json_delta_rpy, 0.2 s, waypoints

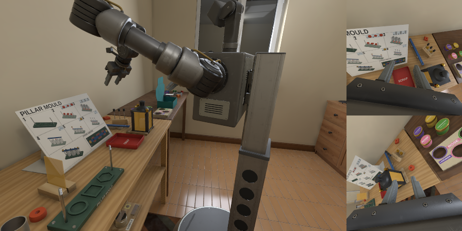R 531 -309 1063, 58 44 -69, 7 -86 -50, 36. L 577 187 1151, 67 -9 -74, -13 -99 0, 50. Base. Camera -134 827 1267, 46 -84 -30, -87 -49 2

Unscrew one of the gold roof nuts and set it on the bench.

{"right": {"position": {"x": 21.4, "y": 37.6, "z": -9.5}, "rotation": {"roll": -2.9, "pitch": 8.3, "yaw": -3.7}}, "left": {"position": {"x": -0.2, "y": 0.4, "z": -0.3}, "rotation": {"roll": -0.1, "pitch": 0.0, "yaw": 0.0}}}
